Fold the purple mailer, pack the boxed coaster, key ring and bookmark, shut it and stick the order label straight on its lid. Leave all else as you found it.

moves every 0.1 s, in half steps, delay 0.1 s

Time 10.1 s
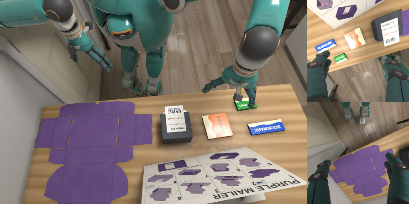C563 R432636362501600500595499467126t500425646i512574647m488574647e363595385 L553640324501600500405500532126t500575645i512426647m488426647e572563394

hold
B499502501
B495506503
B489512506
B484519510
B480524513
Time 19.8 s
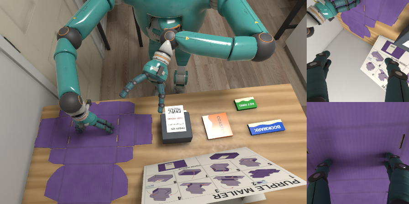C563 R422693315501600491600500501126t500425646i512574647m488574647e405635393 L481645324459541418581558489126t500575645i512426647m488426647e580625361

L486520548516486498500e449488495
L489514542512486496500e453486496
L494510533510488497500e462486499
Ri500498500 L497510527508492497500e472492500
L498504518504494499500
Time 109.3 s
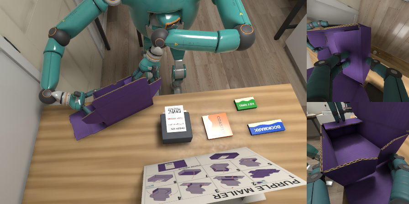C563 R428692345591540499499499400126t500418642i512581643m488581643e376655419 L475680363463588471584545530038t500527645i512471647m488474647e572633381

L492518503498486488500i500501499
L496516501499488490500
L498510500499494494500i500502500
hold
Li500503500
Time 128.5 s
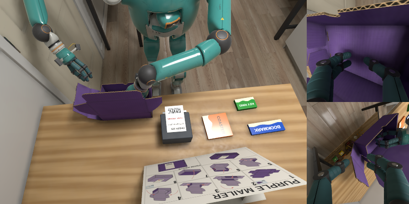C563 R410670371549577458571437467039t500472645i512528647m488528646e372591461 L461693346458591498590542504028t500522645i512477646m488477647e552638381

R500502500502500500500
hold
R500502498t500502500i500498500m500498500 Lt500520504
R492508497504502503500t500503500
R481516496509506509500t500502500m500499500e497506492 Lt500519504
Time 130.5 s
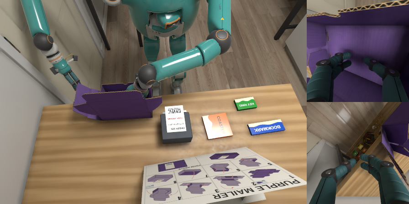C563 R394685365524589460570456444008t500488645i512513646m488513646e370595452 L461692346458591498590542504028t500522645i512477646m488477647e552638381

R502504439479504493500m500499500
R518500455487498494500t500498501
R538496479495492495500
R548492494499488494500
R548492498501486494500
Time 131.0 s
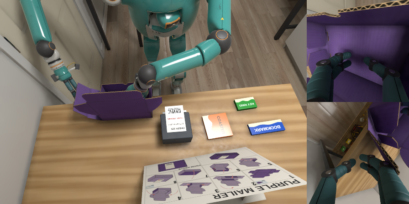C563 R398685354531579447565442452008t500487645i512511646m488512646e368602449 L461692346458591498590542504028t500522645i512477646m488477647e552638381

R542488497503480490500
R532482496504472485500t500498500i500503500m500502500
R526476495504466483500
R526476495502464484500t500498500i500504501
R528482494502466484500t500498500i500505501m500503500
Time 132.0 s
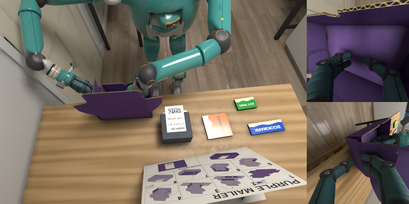C563 R417676353571567479566426486016t500483646i512517646m488516646e366618437 L461693346458591498590542504028t500522644i512477646m488477647e552638381

R519502491504468485500i500502501 Lt500519504
R519504491504468485500
R513504494503478490500i500501501
hold
hold
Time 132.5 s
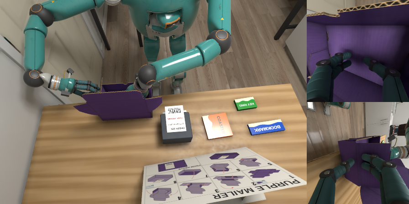C563 R423676352582558503558418501017t500483646i512517646m488516646e369631424 L461693346458591498590542504028t500522644i512477646m488477647e552638381

R500502500500500500500
Ri500500501
R504504499501500506500t500498500i500503501m500502500
R516510500499502520500
R524514501498502531500t500495499i500506500m500505500
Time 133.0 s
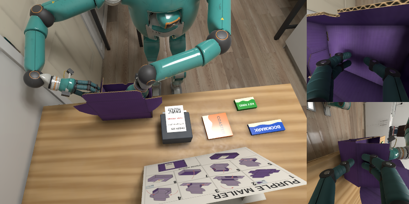C563 R423676352581559503558419502017t500483646i512517647m488516646e370630424 L461693346458591498590542504028t500522644i512477646m488477647e552638381

R520514501496502531500t500496499i500506500
R516512502496502529500t500494500i500510501m500507501
R514512502496500529500m500507501
R512514502494500529500t500494500i500506500m500510501
R512518502492502533500t500496500i500502500m500509501e501480496
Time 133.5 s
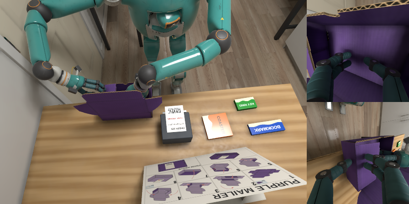C563 R427678353563578499578437504031t500476645i512526647m488522646e369625425 L461693346458591498590542504028t500522644i512477646m488477647e552638381

R512522500490502536500
R510522501490502536500m500501500
R508526503489504536500i500498500m500498500
R506528503489504538500
R506530501489504536500i500498500m500499500
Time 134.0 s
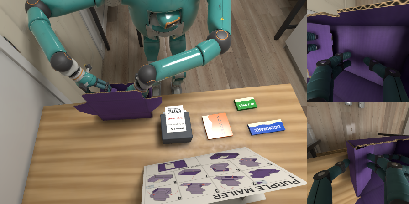C563 R430683354535593490594466506040t500472645i512529647m488530647e371622423 L461693346458591498590542504028t500522644i512477646m488477647e552638381

R504536499486506534500t500504499i500496499m500497499
R500532498487506528500t500506499i500495499m500496499
R500518498i500494499
R498506498499500504500t500504499m500497499
Rt500497501i500498500m500500501
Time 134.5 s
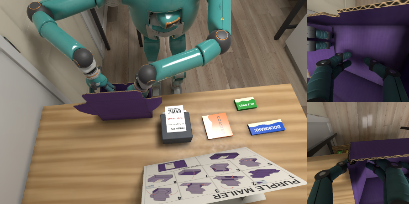C563 R430690354510597480600491504033t500476645i512527646m488526646e373624419 L461693346458591498590542504028t500522644i512477646m488477647e552638381

Rt500496501
Rt500495502m500500501 Lt500519505
Rt500500501i500500501m500498500
R498502498500500498500t500504499i500498500m500497499
R496502499t500510497i500493499m500493498 Lt500519504
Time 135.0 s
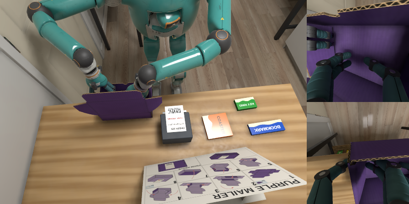C563 R430690354509597480600491505036t500473646i512527647m488526647e373624419 L461692346458591498590542504028t500522645i512477646m488477647e552638381

R494502497499500496500t500516494i500487496m500488496
R494502497501500494500t500521491i500482494m500482494
R494502499t500519492i500484495m500484495
R496500499499498496500t500519492i500484495m500484495
R496500499499498496500
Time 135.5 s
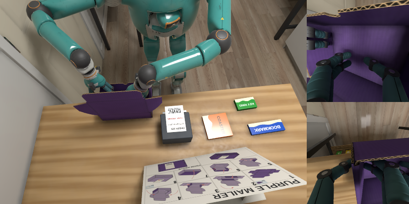C563 R429691354513597480599488504020t500483643i512521645m488519645e372624420 L461692346458591498590542504028t500522645i512477646m488477647e552638381

R494500499499498496500t500518492i500484495m500484495
R492500499501498496500
R492500499501500496500i500483494m500483494
R492500499499500496500 Lt500519503
R492500499499500496500
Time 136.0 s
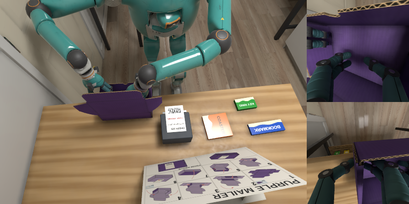C563 R428691354517596480598484506017t500485643i512519645m488518645e371623422 L461692346458591498590542504028t500522645i512477646m488477647e552638381

R490500499501500496500t500517493i500484495m500483494
R490498499501498496500
R492498499i500485495m500484494
Rt500515493i500486495m500484494
Rt500514493i500488495m500485494 Lt500519504
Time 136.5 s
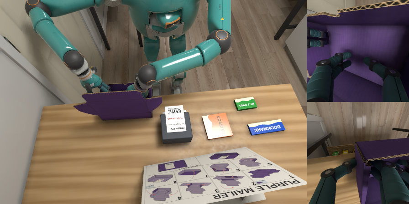C563 R427691354521596480598480507006t500490642i512514645m488513644e370623424 L461693346458591498590542504028t500522644i512477646m488477647e552638381

hold
Rt500515493i500487495
Rm500485494
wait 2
Rt500516492i500486494m500483493 L502496504
Rt500512495i500489496m500487495 L502464504500500502500
Rt500509496i500491497m500489496 L497430506499500510500
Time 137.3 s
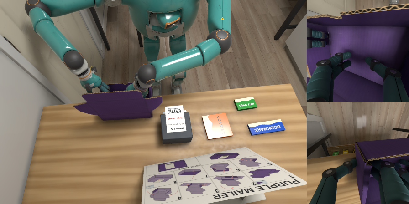C563 R427691354521596480598480507004t500491643i512512645m488512645e370623424 L461691347458591498591542504038t500532647i512477646m488477647e552637381

Rt500507497i500494498m500491497 L487406512500502518500t500501499i500495500m500495500
Rt500506497i500495498m500492497 L474402514499502524500t500492498e518472498
Rt500505498i500496498 L455410510500502528500t500490498e502480500
Rt500504499i500496499m500493498 L425438494500502528500t500492498e460494503
Ri500497499m500494498 L396470477499500526500
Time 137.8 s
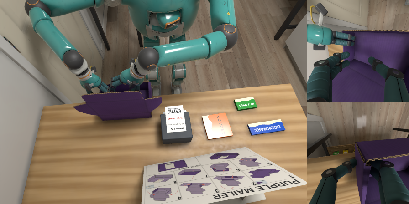C563 R427690354521596480598480507005t500490643i512512645m488512645e370622424 L453667348441580498580559503043t500532646i512472646m488472647e556631380

L383494469499494522500
Ri500496499m500493498 L387508468499490520500
L410524475498488516500
L437532480498488512500
L468522488499492506500
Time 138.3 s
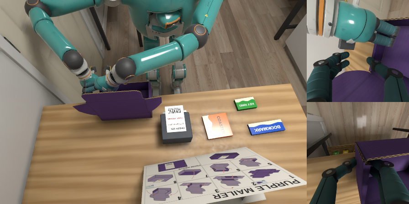C563 R427690354521596480598480507006t500490644i512512646m488512646e370622424 L425668341427568493568573507041t500529645i512472646m488472647e531634386

L489508495
hold
R500502500
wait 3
R500504500
hold
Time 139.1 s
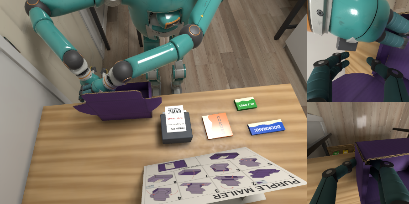C563 R427690354521596480598480507005t500490644i512512646m488512646e370622424 L422669340426567491567574508041t500529645i512472646m488472647e526635388

hold
L500502500
L500504500
L498510498
L498516498
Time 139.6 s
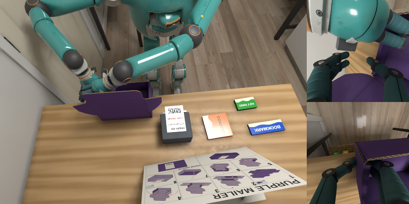C563 R427690354521596480598480507005t500490644i512512646m488512646e370622424 L422670340426567491567574508041t500529645i512472646m488472647e527636388

L502522500500498502500
L504524499
L506524499500500500500
L506528499t500503501
L508534499t500507502
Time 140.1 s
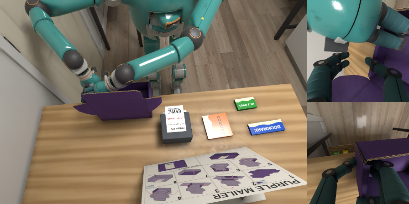C563 R427690354521596480598480507005t500490644i512512646m488512646e370622424 L423674340426566491566575508035t500524644i512472646m488472647e528639388

L508538497t500511503
L506544497t500516505e506516499
L506546497t500522506
L504542498t500528507
R500502500500500498500 Lt500534508
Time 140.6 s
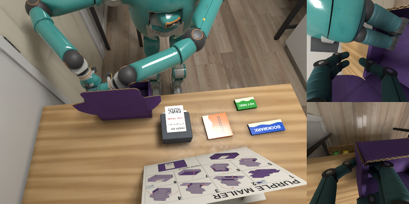C563 R427691354521596480598480507005t500490644i512512646m488512646e370623424 L424677340426566490566575508021t500510639i512472646m488472647e530640387

Lt500539508
Lt500543508
Ri500497499m500492496 Lt500547507
Lt500550506
R500502498 Lt500552505
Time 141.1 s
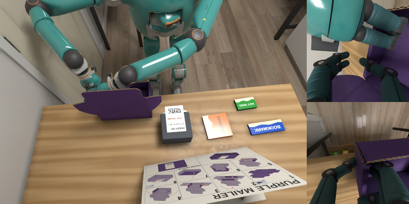C563 R427691354521596480598480507005t500490644i512512646m488512646e370623424 L424677340425566490565575508023t500512640i512472646m488472647e530640387

Rt500508497i500494498m500490495 L501538496t500552504
Rt500514494i500489496m500485493 L498524496
Rt500515494 L494510497t500527506i500503500m500503500
Rm500484493 L492498497t500524505
L494484499
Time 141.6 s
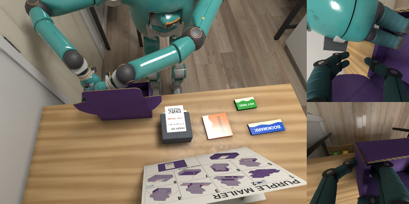C563 R427691354521596480598480507004t500491644i512512646m488512646e370623424 L423673340426566490566575508037t500526644i512472646m488472647e528638387

Ri500489495 L496462499
Rm500483492 L512446502500502498500t500510501
L544440512501506490500t500494500
R502502498500504500500 L576446522501510480500t500485498e565456475
R507502493500512500500 L596452528503512475500t500484498e573452474
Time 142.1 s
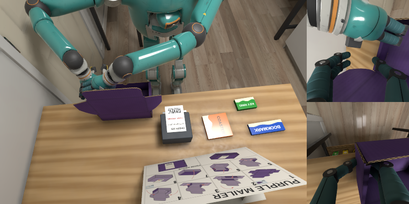C563 R427691354521596480598480507004t500491644i512512646m488512646e370622424 L426663341428569492569572507051t500543648i512475646m488475647e531631386

R511502491500518500500 L609464532503510473500t500489498e582458477
R513502488500518500500 L614482536502506471500e589468484
R513500488500518500500 L616498537502504471500e585476489
R513502488500518500500 L616506539502502471500e586480495
R513502490500518500500 L618508539502500471500e583480499
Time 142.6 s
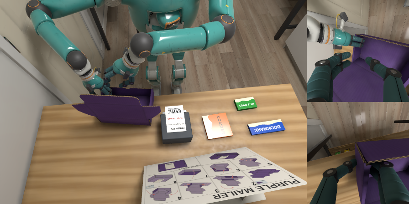C563 R429691351518596478598480493004t500491644i512512646m488512646e371624422 L455655350447585497585553503035t500527646i512475646m488475647e554621380

R515500490500518500500 L616506539502500471500e581478506
R513502488500516500500 L597504534503502477500
R513502488498516500500 L553502517502502486500
R511502491498514500500 L515502504
hold
